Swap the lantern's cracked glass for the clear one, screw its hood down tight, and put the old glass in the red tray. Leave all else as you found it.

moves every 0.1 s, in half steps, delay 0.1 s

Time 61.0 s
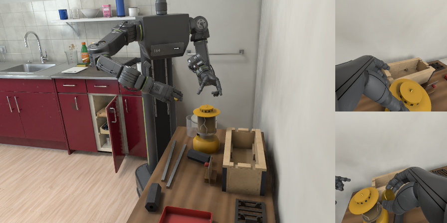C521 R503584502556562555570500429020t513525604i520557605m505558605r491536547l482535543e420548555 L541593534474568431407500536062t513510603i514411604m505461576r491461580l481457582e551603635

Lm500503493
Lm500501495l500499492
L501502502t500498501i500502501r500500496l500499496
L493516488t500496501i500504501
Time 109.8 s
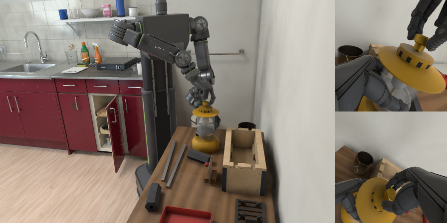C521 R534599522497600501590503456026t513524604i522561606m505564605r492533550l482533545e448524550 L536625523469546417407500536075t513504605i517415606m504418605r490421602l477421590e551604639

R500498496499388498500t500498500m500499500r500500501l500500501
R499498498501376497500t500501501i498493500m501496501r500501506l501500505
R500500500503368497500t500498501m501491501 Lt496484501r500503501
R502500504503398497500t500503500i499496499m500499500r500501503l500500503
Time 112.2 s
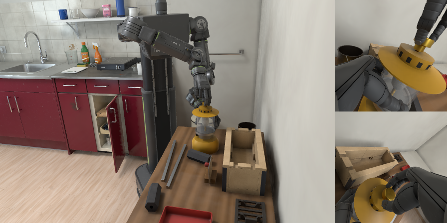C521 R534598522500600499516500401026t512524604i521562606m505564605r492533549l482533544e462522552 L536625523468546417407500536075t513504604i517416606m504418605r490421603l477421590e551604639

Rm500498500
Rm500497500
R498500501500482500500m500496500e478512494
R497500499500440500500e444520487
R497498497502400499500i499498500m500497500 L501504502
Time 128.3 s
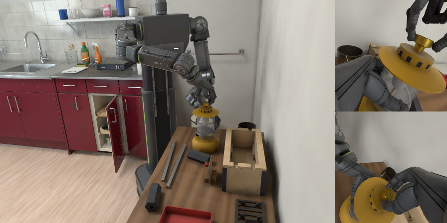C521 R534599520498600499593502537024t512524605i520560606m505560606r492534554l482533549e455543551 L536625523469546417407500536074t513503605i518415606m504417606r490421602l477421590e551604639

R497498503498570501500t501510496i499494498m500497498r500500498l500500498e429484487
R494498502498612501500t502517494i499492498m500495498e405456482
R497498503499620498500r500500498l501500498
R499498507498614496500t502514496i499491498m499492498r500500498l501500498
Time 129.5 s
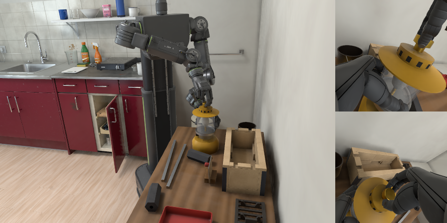C521 R534599521500600501529501404021t513526604i521558605m505559605r492534549l482533544e456529551 L536625523468546417407500536074t513503605i518415606m504417606r490421602l477421590e551604639

R497498503496516502500t500502500i499499500m500500501l500500501
R497498503496450502500t499500500i500501500m500501500r500500501e476472495
R494498502499444503500t500499500i500501500m500502500
Rt499498500i500501500m500502500
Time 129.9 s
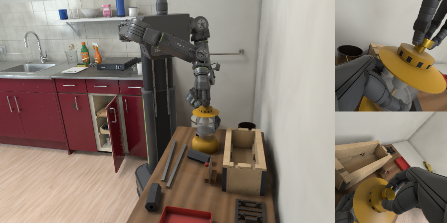C521 R534599521500600500503500400023t513525604i521560606m505560606r492534549l482533544e464524553 L536625523468546417407500536074t513503605i518415606m504418606r490421602l477421590e551604639

R499498503500490500500
hold
Rm500499500
Rm500498500
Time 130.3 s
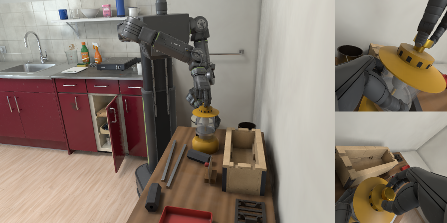C521 R534599521500600499516499401027t512523604i521562606m505562606r492534550l482533545e461523552 L536625523468546417407500536074t513503605i518415606m504417605r490420602l477421590e551604639

R500500500500482500500i499499499e487514495
R502498499501440502500
R501498497501400502500m500499499
R497498499502380499500
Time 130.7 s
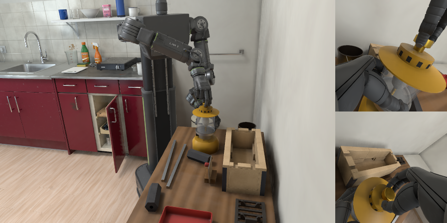C521 R534599521499600500529500404026t512523604i520562605m505561606r492534550l482533545e458524551 L536625523468546417407500536074t513503605i518415606m504417605r490420602l477421590e551604639

R496498502502378499500m500499499
R497498499501386497500i501500501
R501496497498396496500m500498500
R503496497498398496500e486580497
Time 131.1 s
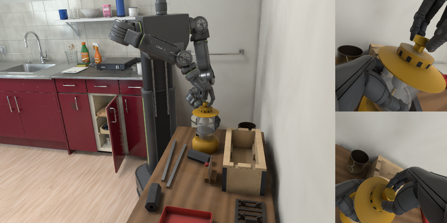C521 R534599521497600501586502448026t512523604i520562605m505562605r492534550l482533545e448525550 L536625523469546417407500536074t513503605i518415606m504417605r490420602l477421590e551604639

R501498497499390498500i500499500m501497500
R499500498502378499500t500499500i499494499m501497500r500500506l500500505
R500500500502372499500i499493499m501495500
R502500504503390497500t501503499i499496499m500498499
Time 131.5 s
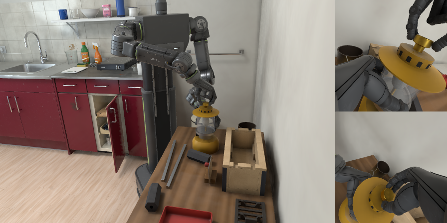C521 R534599520498600499598502522025t512522604i520560606m505559605r492533553l482533548e454542551 L536625523469546417407500535074t513503605i518415606m504417605r490420602l477421590e551604639

R501500506501466497500t501510498i499494499m500496499r499501499l500501500 Lt495483501m500507500
R496500506499550498500t502516496i499492498m500494498r500500497l501500498e444486487
R493498505498602501500l501500498
R496498506497620499500t502516495i499492498m500493497r500500498l501500498
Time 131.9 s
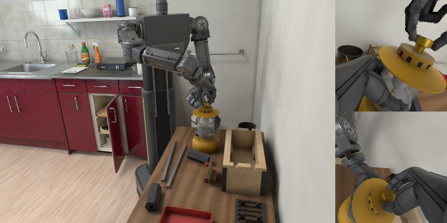C521 R534599520499600500591501541021t512523604i520557605m505557605r492534554l482533549e456543552 L536625523468546417407500536074t513503605i518415606m504417605r490421602l477421590e551604639

R499500507499616498500t503515496r500500498l500500498
R499500507500608496500m499492497r500500498l500500498e483428496
R499500509501604497500r500500498l500500498e502458499
R501500506499612498500e511498500
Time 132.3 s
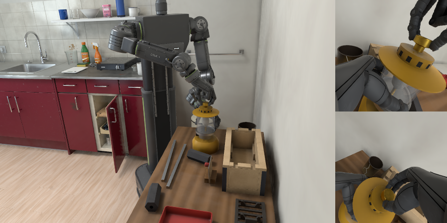C521 R534599520498600500593502464020t511525604i520558605m505558605r492534551l482533546e446529550 L536625523468546417407500536074t513503605i518415606m504417605r490420602l477421590e551604639

R502500506497622497500t505514496i499491498m500491497r500500498l500501498e536504502
R502500504497630497500
R503498503497634497500e583508510
R503500503497636499500i498490497r499501499l500501499e609494521
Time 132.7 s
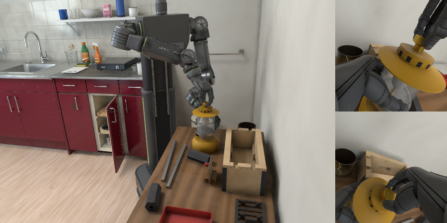C521 R534599521499600501544501410020t511525604i521558605m505558605r492533549l482534544e454531550 L536625523469546417407500536074t513503605i518415606m504417605r490420602l477421590e551604639

R504500505496620502500t503510497i498492498m500494498r500501499e616464531
R502498504496542502500t501504499i500498499m500498499r501500500e563448519
R499498503496454502500t499500500i500501500m500501500r500499501l500499501e479470496
R496500502500394500500t500499500i500501500m500501500e413502479
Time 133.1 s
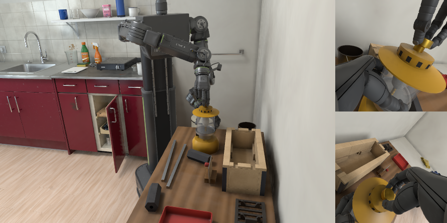C521 R535599521500600500489500401021t511525604i520559605m505558605r492534548l482535543e467526553 L536625523468546417407500536074t513503605i518415606m504417605r490420602l477421590e551604639

R496500500500372500500t500498500i500501500m500502500
R496500500500370500500t500497500i500502500m500502500
R496498502500372500500t500498500
R498498501501382497500
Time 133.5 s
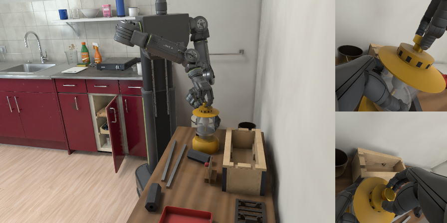C521 R534599521498600501564502423027t511522604i521562605m505562605r492533549l482534544e449526550 L536625523469546417407500536074t513503605i518415606m504417605r490420602l477421590e551604639

R499496498500394496500
R503496497498400496500
R501496497499392498500i500498500
R499498498500382500500t501501500i499497500m501498500r500501507l501499506
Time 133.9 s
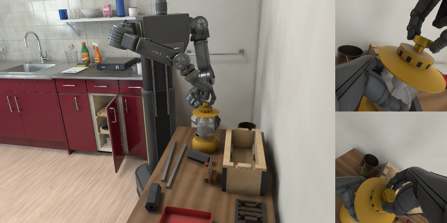C521 R534599521498600500596502472028t511522604i521562605m505562605r492533549l482534544e446530550 L536625523469546417407500536074t513503605i518415606m504417605r490420602l477421590e551604639

R500500500501372497500t501503500i499494500m501495500
R503500501503374497500i500494500m500495500
R502500504501440497500t501500500i500498500m500499500
R499500507499528498500t501505499i499497499m500498499r500500499
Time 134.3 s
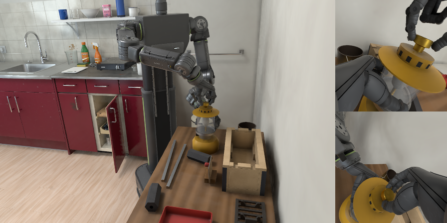C521 R534599520499600499590501544023t512523604i520559606m505559605r492534555l482533550e458543552 L536625523469546417407500535074t513503605i518415606m504417605r490420602l477421590e551604639

R495500504498594501500t501514496i499496498m500496498r500500497l500500498e405478482
R495498504497618499500t502516495i499493498m500494498
R498498505499618498500t503514496r500500498e441428488
R499498507500610496500i499490498m499492497r500500498l501500498 Le501504497
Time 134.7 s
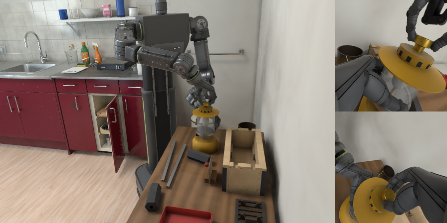C521 R534599520497600499600503502021t512525604i520558605m506559605r492534553l482533548e446537550 L536625523469546417407500536074t513503605i518415606m504417605r490420602l477421590e551604639

R499500507500604496500r500500498e499432498
R499500507499608498500i499491498r500500498l501500498
R501500506499618498500r500500498l500500498
R502498504497628499500
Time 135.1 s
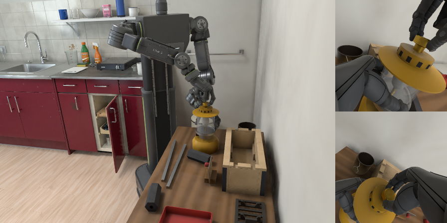C521 R534599521498600501584502446020t511526604i520558605m505559605r492534551l483533546e446528550 L536625523468546417407500536074t513503605i518415606m504417605r490420602l477421590e551604639

R503498501496632500500m500491497r500500498l500500498e578508510 Lt497483501i500505501
R502498504496634500500e598506517
R502500504496632502500t503511497m500493498e617490528
R502498504498570501500t501505499i499496499m500497499e574474520
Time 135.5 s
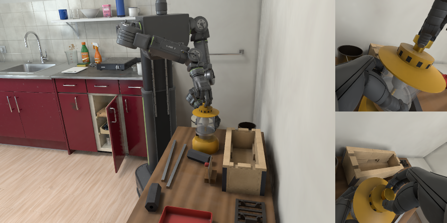C521 R534599521500600501520501402020t512525604i521558605m505558604r492534549l483533544e458529551 L536625523469546417407500536074t513503605i518416606m504417605r490420602l477421590e551604639

R499498503498480501500t499500500i500501500m500501500r500500501l500500501
R496498502498440501500t500499500i500501500m500501500e464474492
R494498502498452501500t500498500i500501500m500502500
Ri500501500
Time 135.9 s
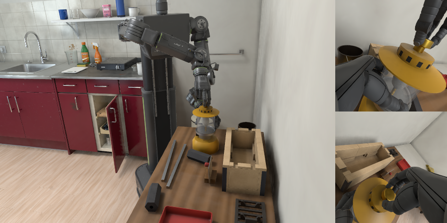C521 R534599521500600500508500400023t512524604i521560606m504560605r492534549l482533545e463524552 L536625523468546417407500536074t513503605i518416606m504417605r490420602l477421590e551604639

hold
hold
Rm500499500
hold
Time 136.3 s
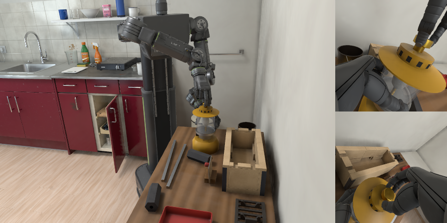C521 R534599521500600500517500401026t512523604i521562606m504561605r492534550l482533545e461523552 L536625523469546417407500536074t513503605i518416605m504417605r490420602l477421590e551604639

R500500500500468500500e468516492
R502498499501422502500
R500498500500388500500
R496500502502376499500i500499500
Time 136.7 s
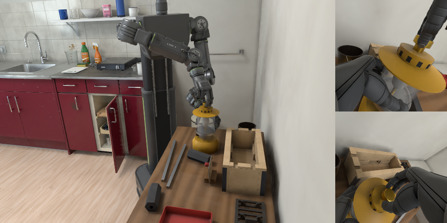C521 R535599521499600500543501410026t512523604i521561606m504561605r492534550l482533545e457525551 L536625523468546417407500536074t513503605i518416605m504417605r490420602l477421590e551604639

R496500502502380499500
R499496498499390498500
R504496498498398496500
R501496497499396498500e494590501
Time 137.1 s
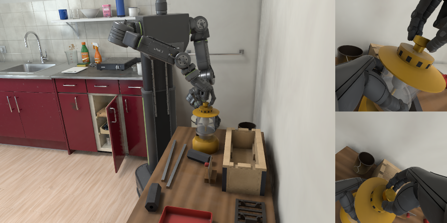C521 R534599521498600500592502461026t512523604i521561606m504561605r492534550l482533545e448526550 L536625523469546417407500536074t513503605i518416605m504417605r490420602l477421590e551604639

R499498498501384497500t501499501i499498500m501500500r500500502l500500501
R497500499502374499500t501499500i499494499m501496500r500500506l500500505
R500500500501370497500i499494500
R502500506501416497500i500499500m500498500
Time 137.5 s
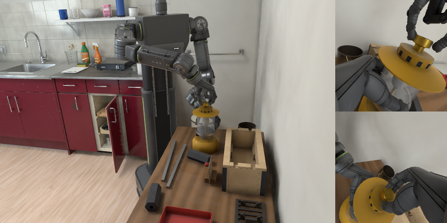C521 R534599520498600499592502539024t513522604i520559606m505558605r492534554l482533549e456543552 L536625523469546417407500535074t513503605i518416605m504417605r490420602l477421590e551604639

R501500506501502497500t500506499i499497499m500499499e496498500
R497498503498578501500t501513497i499495498m500497498r499500498l500500498
R494498502498614501500t502518495i499493498m500495498
R496498506499620498500i499492498m500494498r500500497l501500498
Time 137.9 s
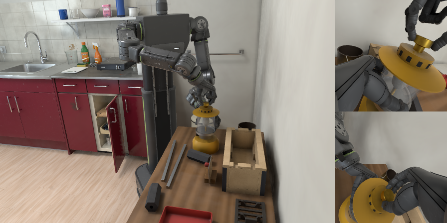C521 R534599520498600499597502526021t512524604i520558605m505558604r492534554l482533549e454543551 L536625523469546417407500536074t513503605i518416605m504417605r490420602l477421590e551604639

R499498507498614496500t503513496i499491498m500493498l501501498e466422493
R499500509500604496500r500500498e492434497
R499500509498606496500r500500498l500500498e504476498
R501500506499614498500r500500498l500500498e522502499
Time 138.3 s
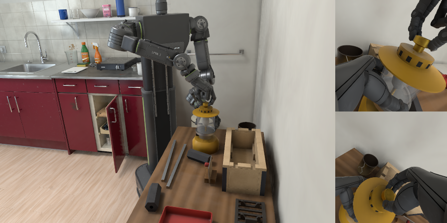C521 R534599521498600500591502458021t511525604i520558605m505558605r492534552l483534546e446531550 L536625523469546417407500536074t513503605i518416605m504417605r490420602l477421590e551604639

R502498504497626499500e546508502
R503498503497632497500t505512497i498490497m499491497r500500498l500500498
R503498503496634500500e595504514
R503500503496636502500e619482525 Le499500498
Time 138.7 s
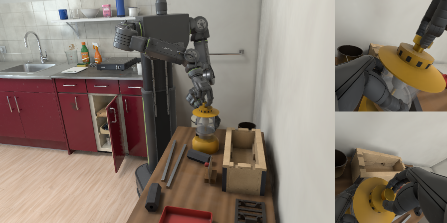C521 R534599521500600501526501404020t512525604i520558605m505558604r492534549l482533544e456532551 L536625523469546417407500536074t513503605i518416605m504417605r491420602l477421590e551604639

R502498506496594502500t502507498i499495499m500496499e603454528
R502498504496506502500t499501499i500499500m501500500r500500501l500500501e531450511
R499498503498426501500t499499500i500501500m501501500e457468490 Lt495483501m500507500
R496498500500382500500t500498500i500501500m500501500
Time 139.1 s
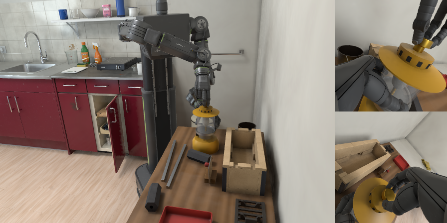C521 R535599521499600500507500400023t511524604i520559605m505559605r492533549l482533544e464524553 L536625523468546417407500536074t513503605i518416605m504417605r491420602l477421590e551604639

R494498502500370500500i500501500m500501500
R496498502500370500500t500499500m500501500e430496489
R498498501500376500500
R499498498499388498500
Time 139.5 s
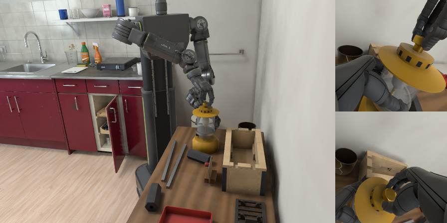C521 R534600521498600501570502428026t511523604i520561606m505562605r492533550l482533544e452524550 L536625523469546417407500536074t513503605i518416605m504417605r490420602l477421590e551604639

R501496497498398496500
R501496497500400496500m500498499e477590497
R498498496501392497500t500498500r500500501l500500501
R498500496502380499500t501502501i500496500m500497501r500500506l500499506
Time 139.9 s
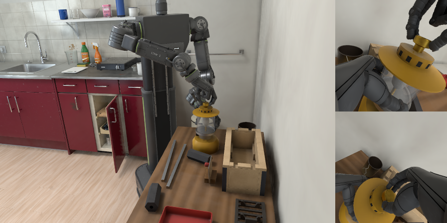C521 R534599520498600500600502493026t511522604i520561605m505560604r492533550l482533545e447535550 L536625523469546417407500536074t513503605i518416605m504417605r490420602l477421590e551605639

R499500498502372499500t501498501i500495500m501497501
R502500504501388497500i500499500m501496501
R501500506501460497500t501501499i500497499m500499499
R498500505499538498500t501508498i499496499m500498499r500501499l501501499e457488490
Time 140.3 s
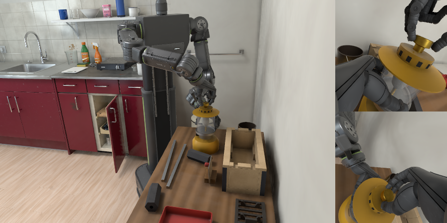C521 R535599520499600500585501552025t512521605i520559606m506558606r492533555l482532550e459544552 L536625523468546417407500536074t513503605i518416606m504417605r491420602l477421590e551605639

R494498502498590501500t501514496i499494498m500496498r500500497l501500498
R495498504497606499500t502513497l501500498
R498498505499606498500i499493498m500494498r500500498l500500498
R501498506499602498500t503513496i499491498m499492497r500500498l500500498
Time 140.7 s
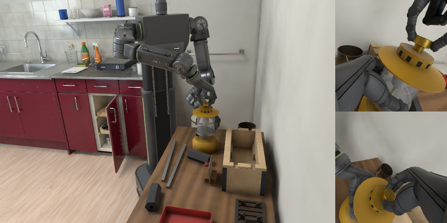C521 R534599520498600499600502504021t512524604i520558605m506558605r492534553l483533548e449540550 L536625523469546417407500536074t513503605i518416605m504417605r490420602l477421590e551604639

R501498506501600497500r500500498l500500498
R501498506499598498500r500500498l501500498e512450502
R501498506499600498500r500500498
R500498504497606497500r500500498l500500498
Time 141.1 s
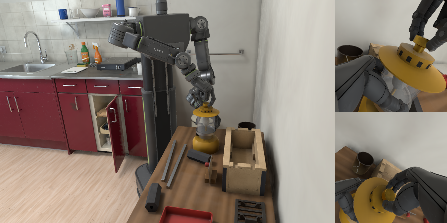C521 R534599521498600501584502446021t511525604i520558605m505558605r492534551l483533546e447527550 L536625523468546417407500536074t513503605i518416606m504417605r490420602l477421590e551604639

R501498502497564497500t502506499i499495499m500496499r500500499l500500499
R500498504497486499500t500499500i500499500m500499500r500500501l500500501e498492501
R497498503500420500500t500499500i500501500m500501500
R496498502500396500500t500499500i500502500m500502500
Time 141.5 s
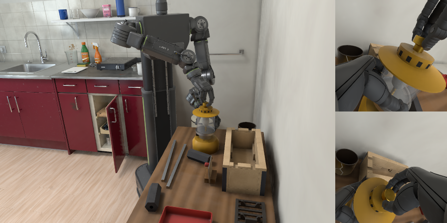C521 R534599521498600501575502434023t512524604i521559605m504560605r492533550l482533546e448526550 L536625523468546417407500536074t513503605i518416605m504417605r490420602l477421590e551604639

R499498498499398498500t500499500
R501496497498426496500
R502498499498460496500t500499500
Ri500499500m500498500
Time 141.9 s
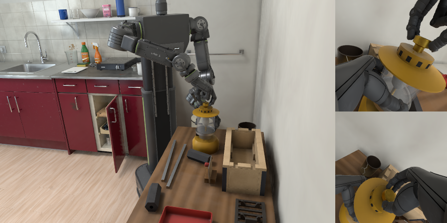C521 R534599521499600500597501475025t512523604i520560605m505561605r492533551l482533546e446531550 L536625523469546417407500536074t513503605i518416605m504417605r490420602l477421590e551604639

R499500503
hold
R499498503500498500500
R500498500500472500500
R500498500500440500500m500498499 Lt496484501r498503500
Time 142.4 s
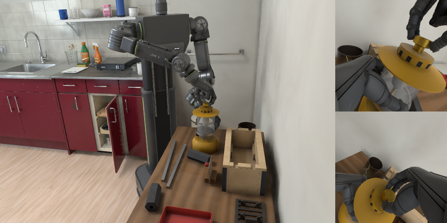C521 R534599521500600500598500479025t512522604i520560605m504560605r492533551l482533546e445532550 L536625523469546417407500536074t513503605i518416605m504417605r490420602l477421590e551604639

R500500500500416500500
R501500502500406500500t501499501i499498500m501499500r499500505l500500504
R501500502500402500500t501502501i499495500m501501501e590534516
R501500502500404500500t501499501i500499500
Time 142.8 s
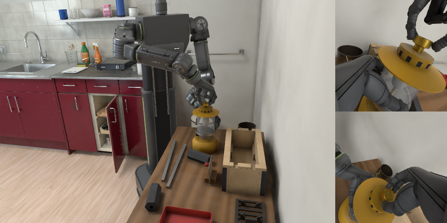C521 R534599520499600500596501529025t512522604i520559605m505559605r492533553l482533548e454543551 L536625523469546417407500536074t513503605i518416605m504417605r490420602l477421590e551604639

R502498504500430500500t501506498i500497499m500497499r500501500
R500500504500462500500t501512496i499494498m500494498r500500498l500500498
Rt501515495i499493498m500493497
Rr500500497l501500498
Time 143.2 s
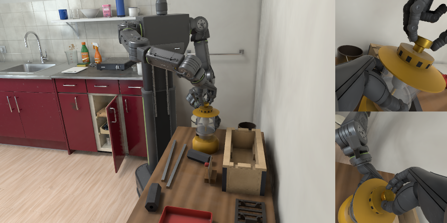C521 R534599520500600500578500562022t513523604i520557605m505558605r492534555l482533549e465544554 L536625523469546417407500536074t513503605i518416605m504417605r490420602l477421590e551604639

Rt501515496i499493499m500494499l501501498
Rt501516495i499492498m500493498r500500498
R499500503500500500500t502527489i498487496m499487495r500500498l500500498
R499502503500502500500t504534484i498483494m499484493r500500498l500500498
R501502502500532500500t504534483r500500498
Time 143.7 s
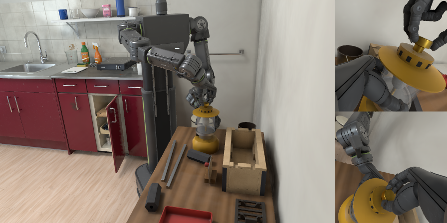C521 R534599520500600500577500563020t513524604i520556605m505557604r492534551l482534546e466544554 L536625523469546417407500536074t513503605i518416605m504417605r490420602l477421590e551604639

R501502502498570501500i498482494m500483493r500501498l500500498e412488477
R499502503498598501500t503534483r500501498l500501498
R497502503499608498500
R499502503500582496500 Lr499504501
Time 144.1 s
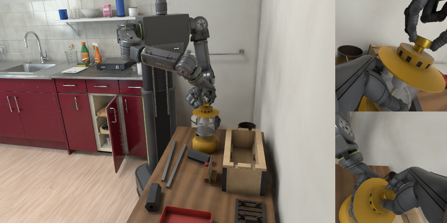C521 R534599520498600499594502534019t513525604i520556605m505557604r492534549l482534544e454542551 L536625523469546417407500536074t513503605i518416605m504417605r490420602l477421590e551604639

R499502503
Rr500501499
hold
hold
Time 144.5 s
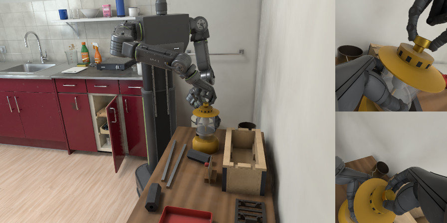C521 R534599521500600499600500500019t511525604i520555605m505557605r492535548l482535543e446538550 L536625523469546417407500536074t513503605i518416605m504417605r490420602l477421590e551604639

R498502501500522500500t507534483r500501499
R498502501500544500500e497460497
R498502501500558500500
R499502503500558500500
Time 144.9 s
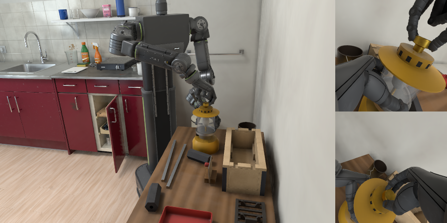C521 R534599521500600499599500488019t511525604i520555605m505557605r492536547l482535543e446535550 L536625523469546417407500536074t513503605i518416605m504417605r490420602l477421590e551604639

R499502503500540500500
R498502501
hold
R498502501500502500500t510534483
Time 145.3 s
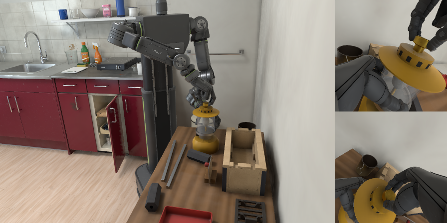C521 R534599521500600500593500463018t509525604i520555605m505558605r492536547l482535543e447527550 L536625523468546417407500536074t513503605i518416605m504417605r490420603l477421590e551604639

hold
hold
hold
R498502501501518502500
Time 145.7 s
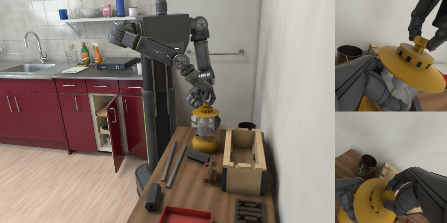C521 R534599521500600500592500462019t510525604i520555605m505558605r492536547l482535543e447527550 L536625523468546417407500536074t513503605i518416605m504417605r490420603l477421590e551604639

R498502501501534502500
R498502501500544500500
R498502501500544500500e514486503
R498502501500532500500
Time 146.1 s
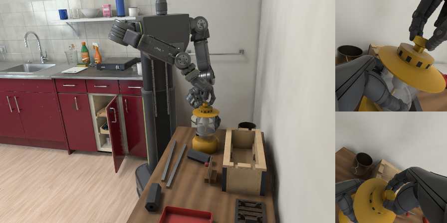C521 R534599521500600500585500448019t510525604i520555605m505558605r492536547l482535543e448524550 L536625523468546417407500536074t513503605i518416605m504417605r490421603l477421590e551604639

Rt510534482i497483493m499481492
hold
hold
hold
